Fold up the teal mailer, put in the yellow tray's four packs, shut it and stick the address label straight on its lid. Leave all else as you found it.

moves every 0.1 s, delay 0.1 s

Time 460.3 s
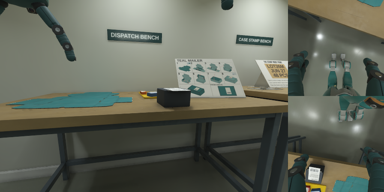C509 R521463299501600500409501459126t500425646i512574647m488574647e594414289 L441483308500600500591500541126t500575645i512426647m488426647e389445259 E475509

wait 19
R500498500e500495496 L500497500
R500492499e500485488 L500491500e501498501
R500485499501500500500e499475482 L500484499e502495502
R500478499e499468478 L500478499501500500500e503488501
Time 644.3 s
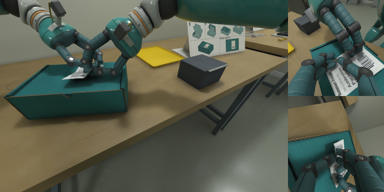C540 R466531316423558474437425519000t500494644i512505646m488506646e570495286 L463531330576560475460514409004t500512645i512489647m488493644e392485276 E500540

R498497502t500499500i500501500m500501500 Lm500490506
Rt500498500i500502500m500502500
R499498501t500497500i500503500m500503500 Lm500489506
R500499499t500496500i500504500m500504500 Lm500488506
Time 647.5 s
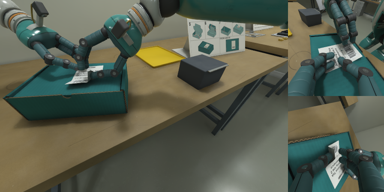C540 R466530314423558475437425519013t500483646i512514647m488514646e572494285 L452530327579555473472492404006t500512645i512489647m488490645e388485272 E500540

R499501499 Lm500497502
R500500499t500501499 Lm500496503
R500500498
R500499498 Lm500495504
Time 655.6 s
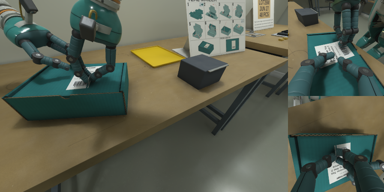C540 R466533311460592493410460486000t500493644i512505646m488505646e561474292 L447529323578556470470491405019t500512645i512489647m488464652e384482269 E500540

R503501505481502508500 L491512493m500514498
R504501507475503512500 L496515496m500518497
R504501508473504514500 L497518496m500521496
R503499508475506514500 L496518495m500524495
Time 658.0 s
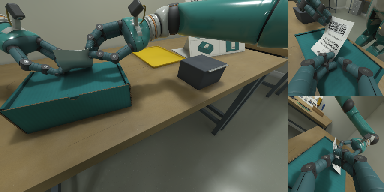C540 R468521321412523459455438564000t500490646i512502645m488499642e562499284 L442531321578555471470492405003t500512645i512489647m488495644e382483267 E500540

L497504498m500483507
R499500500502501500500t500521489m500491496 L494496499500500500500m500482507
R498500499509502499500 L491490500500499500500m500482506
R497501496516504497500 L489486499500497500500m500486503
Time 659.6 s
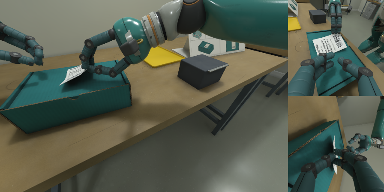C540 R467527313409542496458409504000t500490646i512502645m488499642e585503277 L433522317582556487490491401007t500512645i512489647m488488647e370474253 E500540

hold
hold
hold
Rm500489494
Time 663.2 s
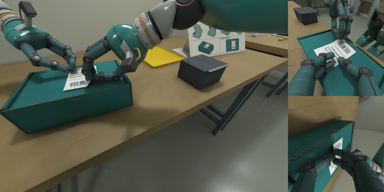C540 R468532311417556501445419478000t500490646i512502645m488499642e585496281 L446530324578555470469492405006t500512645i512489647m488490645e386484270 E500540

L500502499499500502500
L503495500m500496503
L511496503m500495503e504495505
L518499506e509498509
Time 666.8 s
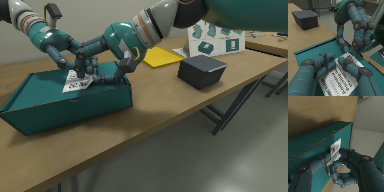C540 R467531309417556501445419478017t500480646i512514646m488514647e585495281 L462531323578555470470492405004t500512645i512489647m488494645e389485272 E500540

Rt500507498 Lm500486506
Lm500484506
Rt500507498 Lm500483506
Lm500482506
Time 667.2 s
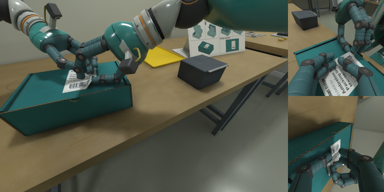C540 R468531308417556501446419478015t500482646i512514646m488514647e586495281 L462531323578555470470492405004t500512645i512489647m488494645e389485272 E500540

Rt500506498 Lm500481506
R502499497 Lm500480506
R503499496 Lm500479506
R503499495 Lm500479506
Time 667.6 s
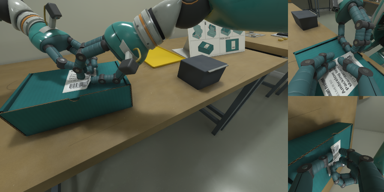C540 R468531308417556501445419478013t500484646i512514646m488514647e586495281 L462531322578555470469492405004t500512645i512489647m488493645e389485272 E500540

R504499494 Lm500478506
R504499493t500505497 Lm500477506
R504499492t500505497 Lm500476506
R504500492t500505497 Lm500475506
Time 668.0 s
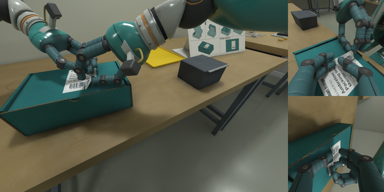C540 R469531307417556502445419478014t500484646i512514646m488514647e588495280 L462531322578554470469492405005t500512645i512489647m488493645e389485272 E500540

R504499496t500499500 Lm500475506
Rt500497502 Lm500475506
hold
Rt500498501 Lm500475507
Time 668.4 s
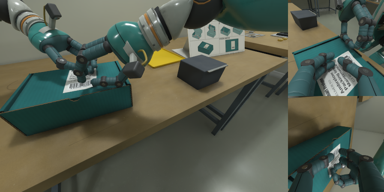C540 R470531304417556501445419478011t500486644i512514646m488514647e589495280 L461531322578555470469492405006t500512645i512489647m488491645e388485272 E500540

Lm500474507
hold
Lm500473507
R499500503
Lm500472507
hold
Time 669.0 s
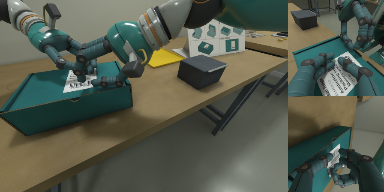C540 R470530304417556501445419478013t500484645i512514646m488514647e589495280 L461531322578555470469492405006t500512645i512489647m488490645e388485272 E500540

hold
R503496502 L498504499499500501500m500471508
R506490501 L495496496
R511485500 L488496490
R516482499t500495500i500505500m500504500 L480502484500500501500m500483502
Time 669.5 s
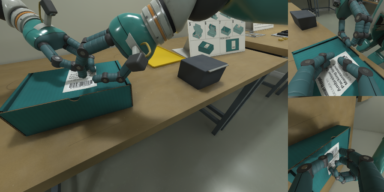C540 R472527304417556501445419478013t500484645i512514646m488514647e591493279 L460529320578555470469491405014t500512645i512488647m488473652e387484271 E500540

R525477499t500487500i500513500m500513500 L484510487m500496500
R533473499i500513500m500513500e530479491 L492515494m500507499
R538473500 L496516498m500512499
R540473501 Lm500518497
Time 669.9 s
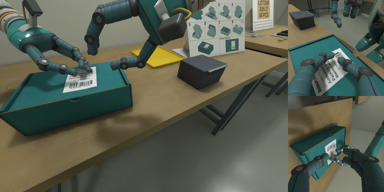C540 R484516304417556501445419478035t500473645i512525646m488525647e600487277 L456529317579555471469494405020t500512645i512489647m488462652e382484267 E500540

R535476501 L494507496m500522496
R528481501t500499500 L491500494m500526494
R515488501 L485500493m500524494e494492496
R505495500 L481501493
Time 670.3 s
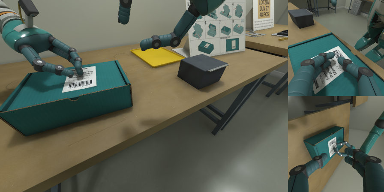C540 R498506304417556501445419478040t500471645i512528646m488528647e612480270 L453529315578555470469492405009t500512646i512488647m488484648e381483265 E500540

L487508495m500503499
L495513498m500498501
L500510500m500497501
L499507499m500495502
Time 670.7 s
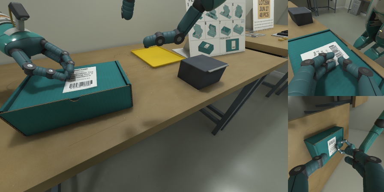C540 R498506304417556501445419478040t500471645i512528646m488528647e613479269 L449531314578555470469492405004t500512645i512488647m488493645e379482264 E500540

L499500496m500494503
L501494492m500493503
L507495481m500494503
L511500473m500499500
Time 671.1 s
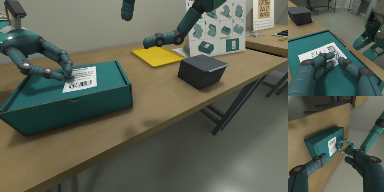C540 R498506304417556501445419478040t500471645i512528646m488528647e613479269 L450529312577556470469491405007t500512645i512488647m488488647e378482262 E500540

L508508480
L502512493500500500500m500502499
L500510499
L499508499
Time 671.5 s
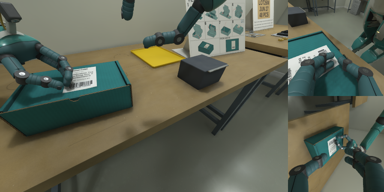C540 R498506304417556501445419478040t500471645i512528646m488528647e613479269 L452531306578556470469492405006t500512645i512488647m488489646e375482258 E500540

L500501499
L503494500
L512495504m500499501e505497508
L518500507e509501512
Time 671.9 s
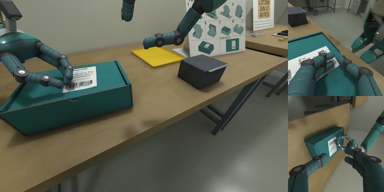C540 R498506304417556501445419478040t500471645i512528646m488528647e613479269 L454529306577556470469491405007t500512645i512488647m488488647e375481258 E500540

L514508505
L505512502
L500510500
L499508499
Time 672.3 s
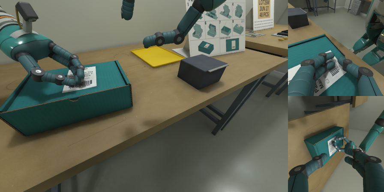C540 R498506304417556501445419478040t500471645i512528646m488528647e613479269 L458531308577555470469492405005t500512645i512488647m488491645e378482262 E500540

L500501499
L503494500m500496502
L512494503m500495503
L518499507m500498501
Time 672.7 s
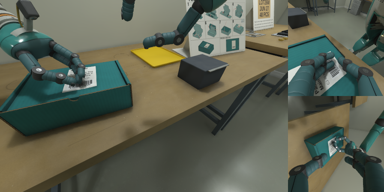C540 R498506304417556501445419478040t500471645i512528646m488528647e613479269 L460530308577556470469491405007t500512645i512488647m488489647e378482262 E500540

L513508505m500501500
L505512502m500501499
L500510499
L498509498
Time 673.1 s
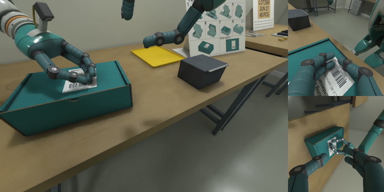C540 R498506304417556501445419478040t500471645i512528646m488528647e613479269 L465531310578555470469492405005t500512645i512488647m488491645e381484265 E500540

hold
Lm500497502
Lm500496503
L497509497
Lm500495503
hold
Lm500494504
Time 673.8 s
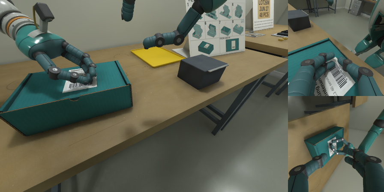C540 R498506304417556501445419478040t500471645i512528646m488528647e613479269 L465531310578555470469492405005t500512645i512488647m488491645e381485265 E500540

R500499500
Lm500493504
Lm500492504
hold
Lm500491504
L498505498
L498497498499500501500m500490504
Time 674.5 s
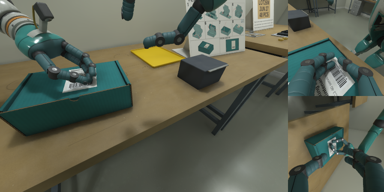C540 R498506304417556501445419478040t500471645i512528646m488528647e613479269 L464531310578555470469492405006t500512645i512488647m488491646e381485265 E500540

L497488499500500500500t500508500i500492500m500482503e496490499
L496479501t500517500i500484500m500473500
L488473501i500485500m500487498
L477472500m500497498
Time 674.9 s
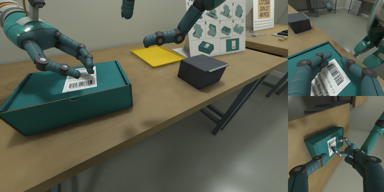C540 R498506304417556501445419478040t500471645i512528646m488528647e613479269 L463524310578555470469492405031t500523646i512479647m488470649e380481265 E500540

L467472498
L460472497m500503499
L459475496
L464480496
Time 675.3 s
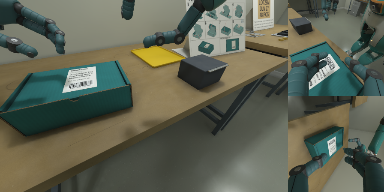C540 R498506304417556501445419478040t500471645i512528646m488528647e613479269 L448512309578556470469492405040t500529646i512472647m488471647e374474259 E500540

L476487498e494488492
L489495500
hold
hold
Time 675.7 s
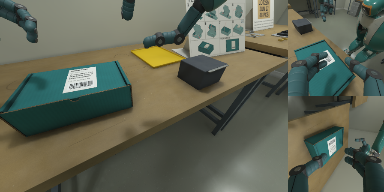C540 R498506304417556501445419478040t500471645i512528646m488528647e613479269 L439507308578555470469492405040t500529646i512472647m488472647e371469255 E500540

hold
hold
hold
hold
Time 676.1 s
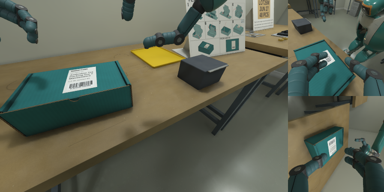C540 R498506304417556501445419478040t500471645i512528646m488528647e613479269 L440508308578555470469492405040t500529646i512472647m488472647e371469255 E500540

L500500500
hold
hold
hold
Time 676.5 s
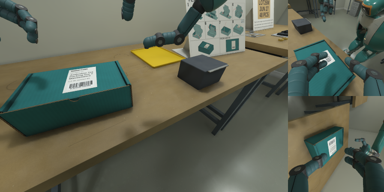C540 R498506304417556501445419478040t500471645i512528646m488528647e613479269 L440508308578555470469492405040t500529646i512472647m488472647e371469255 E500540

done
